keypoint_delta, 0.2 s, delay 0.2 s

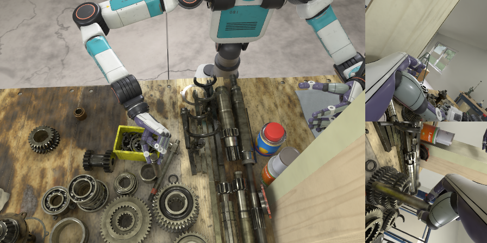R -81 751 287, -12 43 -89, 99 2 -12, 0, tips 16 32 122, 16 62 122, 7 32 70, -8 29 64, -17 31 56. L 306 554 363, -99 10 5, 7 25 97, 93, tips 15 10 122, 21 -103 119, 4 -105 123, -13 -106 119, -28 -102 98. Camera 937, 0 88 48, 100 0 0

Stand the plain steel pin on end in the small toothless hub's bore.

R440505492478488499477487495t502528486i505473489m500499501r500500499l501500501 L500499502501501499501500499
